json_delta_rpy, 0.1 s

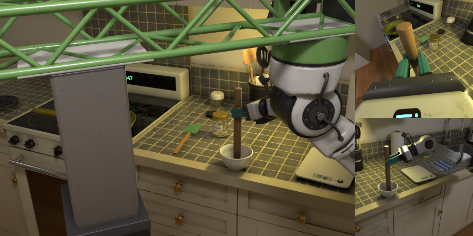R 415 488 207, -32 86 -40, 94 35 -1, 24. Camera -144 -704 783, 26 87 -41, 95 -30 -4

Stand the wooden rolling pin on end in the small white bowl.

{"arm": {"position": {"x": 0.2, "y": -0.3, "z": 0.0}, "grip": 0.64}}
